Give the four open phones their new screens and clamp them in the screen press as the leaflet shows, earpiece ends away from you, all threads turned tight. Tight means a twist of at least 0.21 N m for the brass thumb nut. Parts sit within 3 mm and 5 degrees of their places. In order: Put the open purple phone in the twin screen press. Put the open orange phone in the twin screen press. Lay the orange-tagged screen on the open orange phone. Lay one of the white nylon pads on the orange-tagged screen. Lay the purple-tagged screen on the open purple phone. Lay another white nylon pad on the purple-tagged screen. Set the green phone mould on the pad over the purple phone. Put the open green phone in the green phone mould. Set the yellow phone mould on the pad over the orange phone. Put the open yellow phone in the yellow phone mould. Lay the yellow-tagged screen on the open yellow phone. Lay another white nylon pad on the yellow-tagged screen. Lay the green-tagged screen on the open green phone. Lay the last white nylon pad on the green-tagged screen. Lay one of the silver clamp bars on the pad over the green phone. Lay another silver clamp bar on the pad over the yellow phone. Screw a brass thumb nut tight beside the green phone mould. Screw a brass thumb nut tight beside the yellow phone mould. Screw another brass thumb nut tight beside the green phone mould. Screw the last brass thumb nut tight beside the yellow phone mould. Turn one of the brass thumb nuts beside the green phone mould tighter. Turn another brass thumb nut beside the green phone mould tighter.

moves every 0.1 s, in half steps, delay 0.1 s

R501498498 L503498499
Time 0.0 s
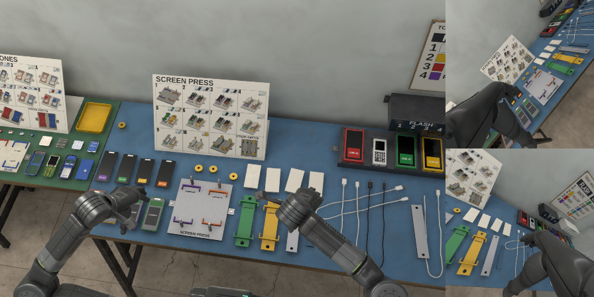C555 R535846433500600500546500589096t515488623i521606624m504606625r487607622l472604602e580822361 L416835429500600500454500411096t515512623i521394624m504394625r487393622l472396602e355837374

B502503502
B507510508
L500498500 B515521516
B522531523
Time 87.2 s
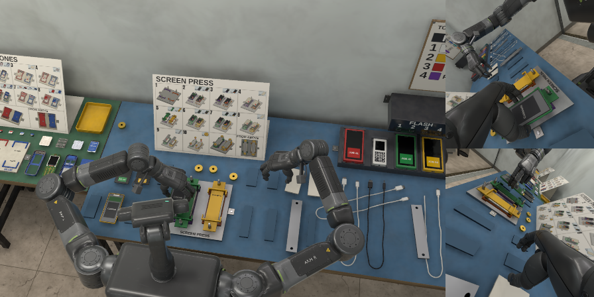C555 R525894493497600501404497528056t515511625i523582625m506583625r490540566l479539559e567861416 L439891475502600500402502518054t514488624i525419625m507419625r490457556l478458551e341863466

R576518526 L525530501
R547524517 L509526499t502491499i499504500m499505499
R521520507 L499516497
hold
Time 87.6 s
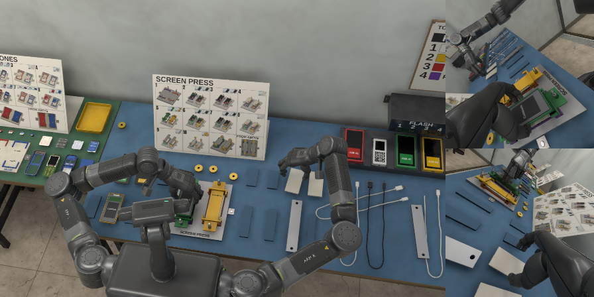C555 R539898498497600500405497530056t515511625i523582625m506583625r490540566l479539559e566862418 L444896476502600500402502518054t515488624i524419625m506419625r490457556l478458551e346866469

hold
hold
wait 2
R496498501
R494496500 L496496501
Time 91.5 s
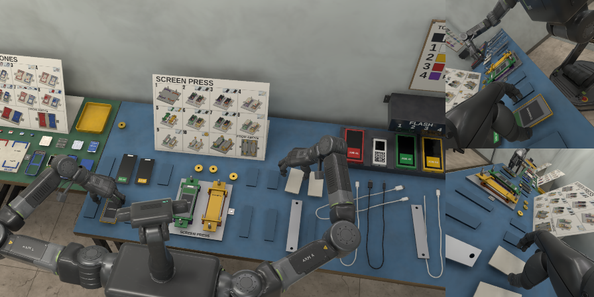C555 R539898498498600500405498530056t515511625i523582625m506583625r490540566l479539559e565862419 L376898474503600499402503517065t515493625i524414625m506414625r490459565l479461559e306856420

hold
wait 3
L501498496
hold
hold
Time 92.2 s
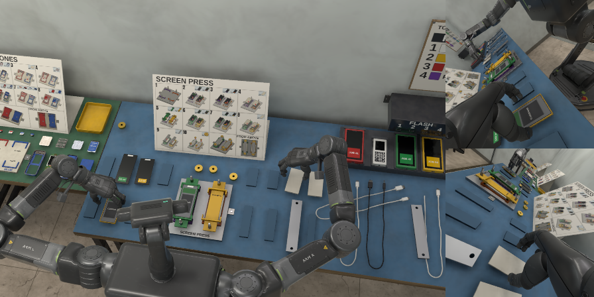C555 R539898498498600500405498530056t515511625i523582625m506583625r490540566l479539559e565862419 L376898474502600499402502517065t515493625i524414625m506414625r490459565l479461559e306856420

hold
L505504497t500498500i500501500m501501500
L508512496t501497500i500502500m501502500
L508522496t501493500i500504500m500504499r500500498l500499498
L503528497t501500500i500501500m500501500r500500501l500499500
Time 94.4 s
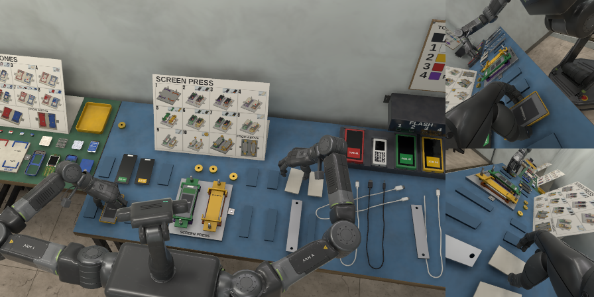C555 R539898498498600500405498530056t515511625i523582625m506583625r490540566l479539559e565862419 L377906473502600499402502517055t515491625i524422626m507422625r490459564l479460558e306857420

L503450497i499506499
L511430497t500491499r500500497l500500498
L540424498r500500497l500500498
L574434498e521510561
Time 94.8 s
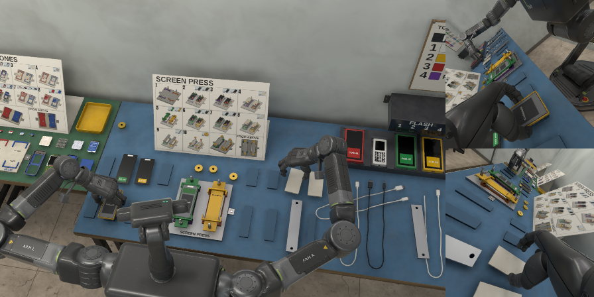C555 R539898498498600500405498530056t515511625i523582625m506583625r490540566l479539559e565862419 L378897473502600500402502517054t515491625i524423625m507422625r490460560l479460555e306857421

L604458497i500504500r500499497l500499498
L616478496
L621494494
L621498494r499499499l500499498
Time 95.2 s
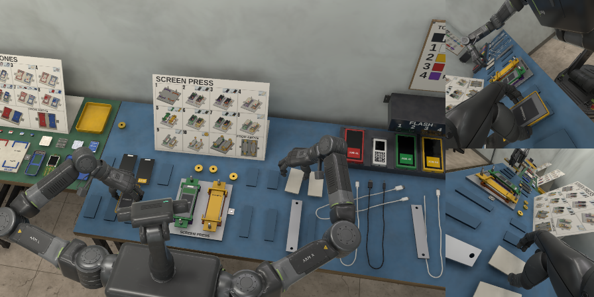C555 R539898498498600500405498530056t515511625i523582625m506583625r490540566l479539559e565862419 L398890473502600499402502517054t515491624i524422626m507422625r491459557l479459553e312859434

L621498494
L619498495e577510591
L621496496r500499499e584504587
L621498496e592500583
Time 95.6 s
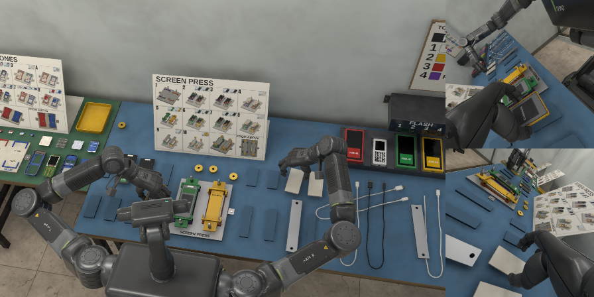C555 R539898498498600500405498530056t515511625i523582625m506583625r490540566l479539559e565862418 L418890472502600499402502518054t515491624i524422626m507422625r490458557l478459551e325863453

L621498496
L619498495
L619496495
L619498495
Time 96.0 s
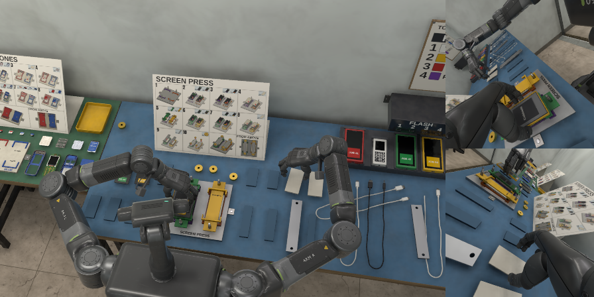C555 R539898498498600500405498530056t515511625i523582625m506583625r490540566l479539559e565862418 L441890472502600499402502518054t515491624i524422626m507422625r490457556l478459551e343863468

L616506496
L606516497e599498531
L574532498
L540538498
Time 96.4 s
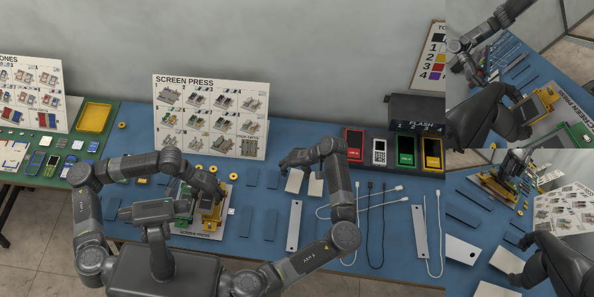C555 R539898498498600500405498530056t515511625i523582625m506583625r490540566l479539559e565862418 L465892471502600499402502518054t515491624i524422626m507422625r490457556l478459551e364863476

L511532499
hold
hold
hold
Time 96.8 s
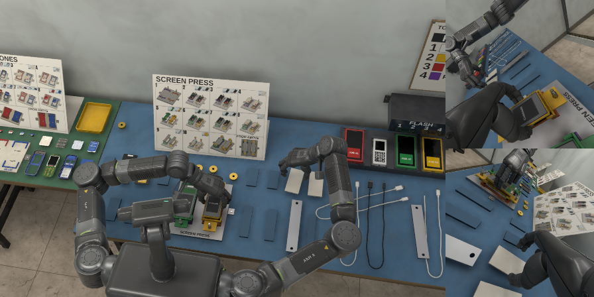C555 R539898498498600500405498530056t515511625i523582625m506583625r490540566l479539559e565862418 L468897471502600499402502517054t515491624i524422626m507422625r490457556l478459551e368865477

hold
hold
hold
L496496501
hold
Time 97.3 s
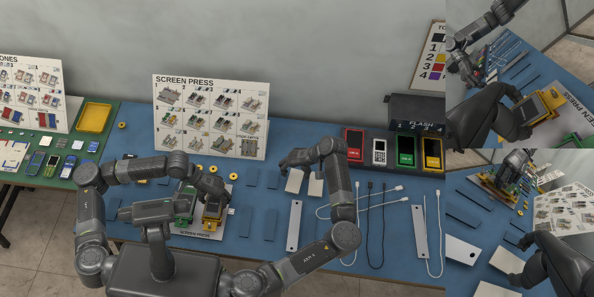C555 R539898498498600500405498530056t515511625i523582625m506583625r490540566l479539559e565862418 L468897471502600499402502517054t515491624i524422626m507422625r490457556l478459551e368865477

hold
hold
L499502497
L501508496
L501516496
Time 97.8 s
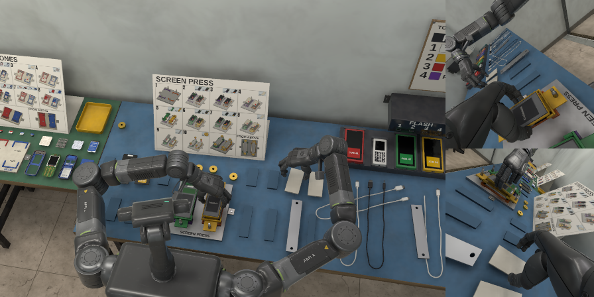C555 R539898498498600500405498530056t515511625i523582625m506583625r490540566l479539559e565862418 L468897472502600499402502517054t515491624i524422626m507422625r490457556l478459551e368865477

L499518496
L497514497
hold
hold
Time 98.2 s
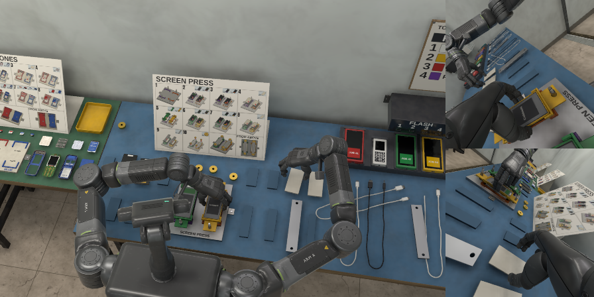C555 R539898498498600500405498530056t515511625i523582625m506583625r490540566l479539559e565862418 L469900471502600499402502517054t515491624i524422626m507422626r490457556l478459551e368867477

L498498499
hold
Lt500495500i500503499m500503499
Lt500499500i500500501m500500501
Lt500501500i500499500m500499500
Lt500502500i500498500m500498500
L499490497t500502500i500498500m500498500
L499476497t500503500i500497500m500497500
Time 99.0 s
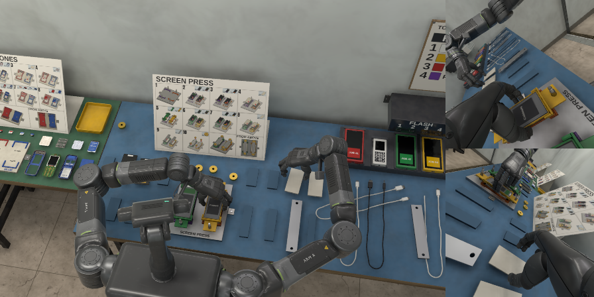C555 R539898498498600500405498530056t515511625i523582625m506583625r490540566l479539559e565862418 L469900471502600499402502517058t515493624i524420626m507420626r490457556l478459551e368867477

L493456502i500493500m500493500r500500503l500500502
L481444509t499500500r500501504l500501503
L457448524t500498500m500496499r500502507l501502506
L431464541i500499499l500501504
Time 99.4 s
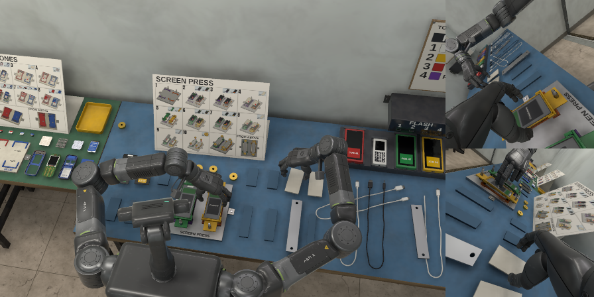C555 R539898498498600500405497530056t515511625i523582625m506583625r490540566l479539559e565862418 L468894472502600500402502517066t515495624i524414626m507414626r490458558l478459552e367864477

L410482554500498500500r500500503l500500503
L400492559r500500502l500500502e422500474
L400496559500498500500r500500502e425498471
L399496561500498500500l500500502
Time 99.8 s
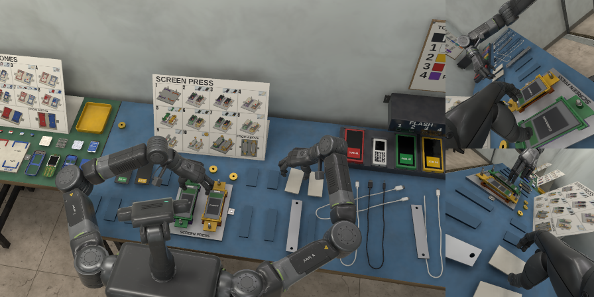C555 R539898498498600500405498530056t515511625i523582625m506583625r490540566l479539559e565862418 L450889483502600500401502517065t515493624i524413625m507413625r490459564l478460558e355863474

L402498560r500500502
L400500559499498502500l501500501
L402498560501498503500
L402498560502496501500
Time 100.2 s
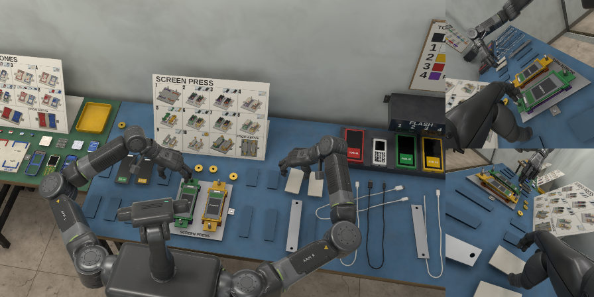C555 R539898498498600500405498530056t515511625i523582625m506583625r490540566l479539559e565862418 L432889494503600500401503515065t515493624i524413625m507413625r490459566l479460559e343864467

L402498560l500501500
L400498559500498500500e467492477
L405506556499498502500
L410520554
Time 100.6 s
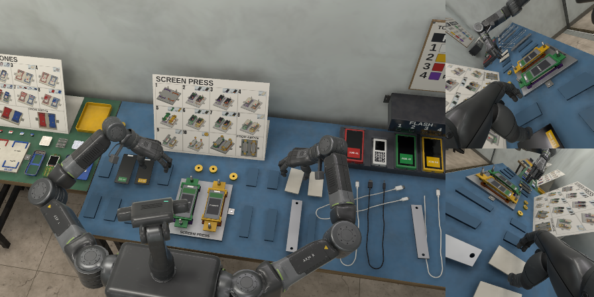C555 R539898498498600500405498530056t515511625i523582625m506583625r490540566l479539559e565862418 L413889506503600500401503514065t515493624i524413625m507413625r490459566l479461559e335864462

L431534541
L459544525
L485538508
L496522499
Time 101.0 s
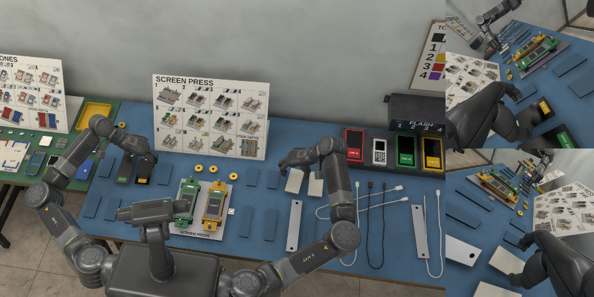C555 R539898498498600500405498530056t515511625i523582625m506583625r490540566l479539559e565862418 L402896513502600500401502513065t515493624i524413625m507413625r490459566l479461559e332865460

hold
hold
L501498498
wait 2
L501498498
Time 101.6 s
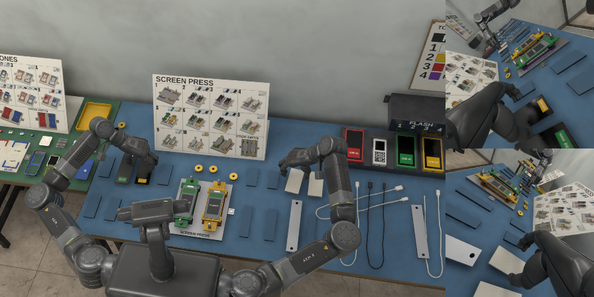C555 R539898498498600500405498530056t515511625i523582625m506583625r490540566l479539559e565862418 L401898513502600500401502513065t515493624i524413625m507413625r490459566l479461559e332866459

L503498497
hold
hold
hold
L501524496500498500500t500497500i500503500m500503500
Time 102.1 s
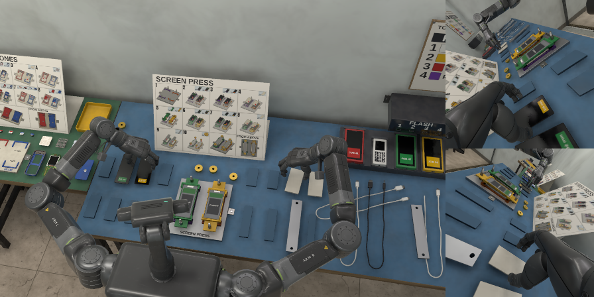C555 R539898498498600500405498530056t515511625i523582625m506583625r490540566l479539559e565862418 L402898513502600500401502513065t515493624i524413625m507413625r490459566l479461559e332866459

L501548496t500496500m499502500r500500499
L501556496t500491500i499505500m499504500r500500497l500499498
L501540498t500499500i500501500m500501500r500501500l501500500
L501520498l500500501
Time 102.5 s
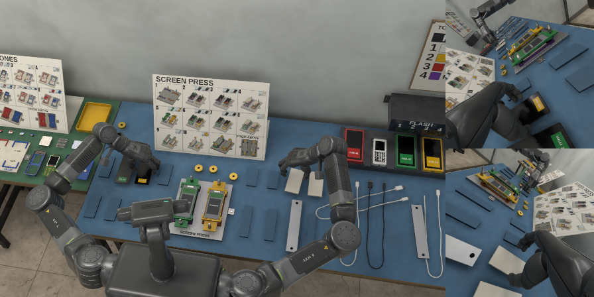C555 R539898498498600500405498530056t515511625i523582625m506583625r490540566l479539559e565862418 L402905513502600500401502512058t515489624i524417625m506416625r490459565l479461559e332869459

hold
hold
Lt500502500
hold
Lt500495500i500506500m500505500
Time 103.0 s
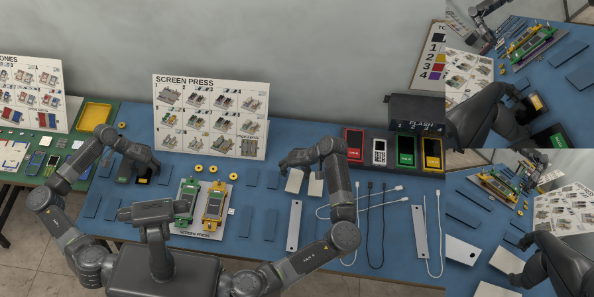C555 R539898498498600500405498530056t515511625i523582625m506583625r490540566l479539559e565862418 L403907513502600500401502512058t515489624i524417625m507416625r490460566l478461560e332870458

L499498497
L499496497m500505500
Lt500500501i499500500m500505500
L499490497t500497500i499501500m500501500l501500499
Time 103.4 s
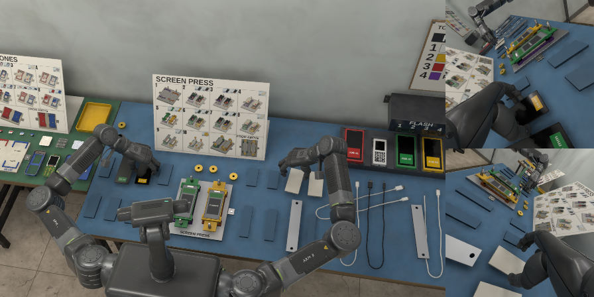C555 R539898498498600500405498530056t515511625i523582625m506583625r490540566l479539559e565862418 L402907513502600500401501512053t515488624i524421625m507421625r490460566l478461560e332870458

L499480497r500499498l501500498
L499472497m500499500e501484504
L501470498r500500498l500499498
L500476500
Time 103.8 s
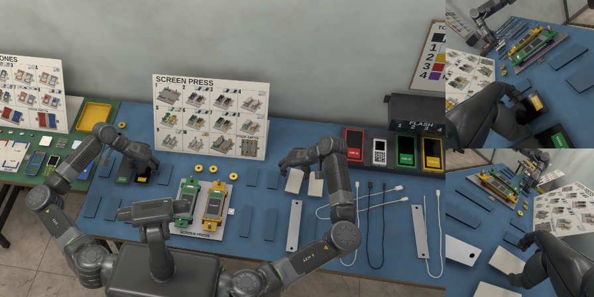C555 R539898498498600500405498530056t515511625i523582625m506583625r490540566l479539559e565862418 L402904513502600500401502512053t515488624i523420625m507420625r490460564l479461558e332869458

Lm500501500r500500498
hold
L499498497
hold
L499492497
L503468497
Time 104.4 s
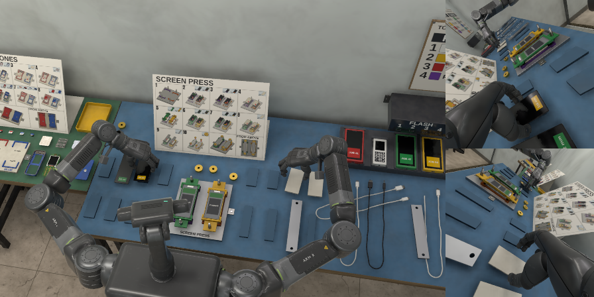C555 R539898498498600500405498530056t515511625i523582625m506583625r490540566l479539559e565862418 L402902513502600500401502512053t515488624i523420625m507420625r490460562l479460557e332867459

L511442493
L535432475
L561440458
L584464445503502499500
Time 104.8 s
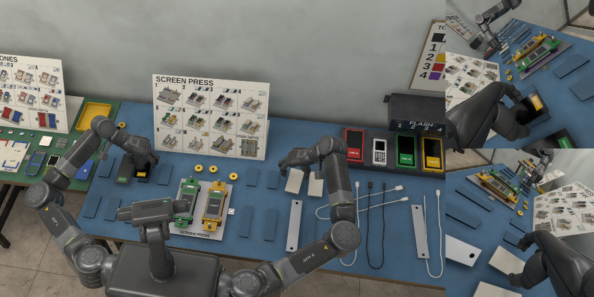C555 R539898498498600500405498530056t515511625i523582625m506583625r490540566l479539559e565862418 L405894511502600500401502512053t515488624i523420625m507420625r490460562l479460557e333865460

L596482440504502499500e523494520
L599496439504502499500e527496521
L599498437504502499500e534496525
L597498436505502497500e542500528
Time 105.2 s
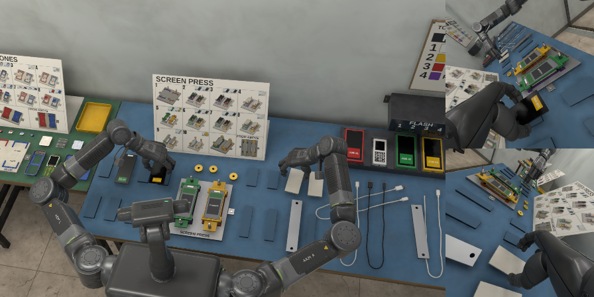C555 R539898498498600500405498530056t515511625i523582625m506583625r490540566l479539559e565862418 L422889501502600502401501513053t515488624i523420625m507420625r490460562l479460557e337863464

L598498434505504497500e549500530
L599498437e557498532
L597496438505502497500
L597498436505502497500
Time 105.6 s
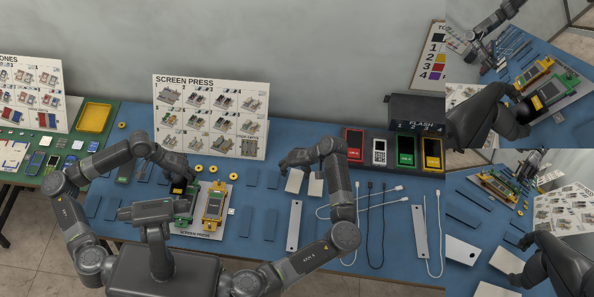C555 R539898498498600501405498530056t515511625i523582625m506583625r490540566l479539559e565862418 L441889489503600505401502515053t515488624i523420625m507420625r490460562l479460557e346863469

L595498437505502497500
L594504439503502499500
L589512444503502499500
L564526457
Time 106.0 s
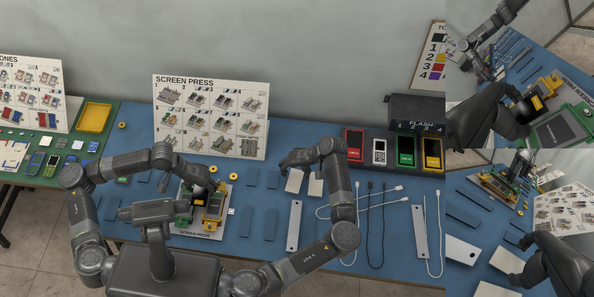C555 R539898498498600500405498530056t515511625i523582625m506583625r490540566l479539559e565862418 L457889479503600507401502516053t515488624i523420625m507420625r490460562l479460557e360862475

L535534475e529510507
L510526488e508508500
hold
hold
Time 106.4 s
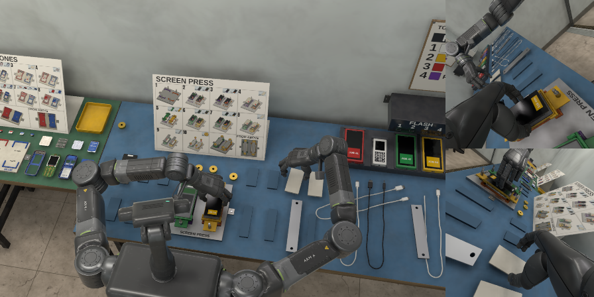C555 R539898498498600500405498530056t515511625i523582625m506583625r490540566l479539559e565862418 L469895472503600508401502517053t515488624i523420625m507420625r490460562l479460557e368864477

L498498499
hold
L496502499
L494506498
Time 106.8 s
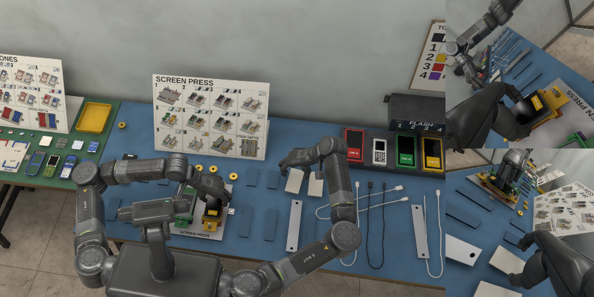C555 R539898498498600500405498530056t515511625i523582625m506583625r490540566l479539559e565862418 L469895472504600508401502517053t515488624i523420625m507420625r490460562l479460557e368864477

L492512500500502500500
L494514500
L496512499
hold
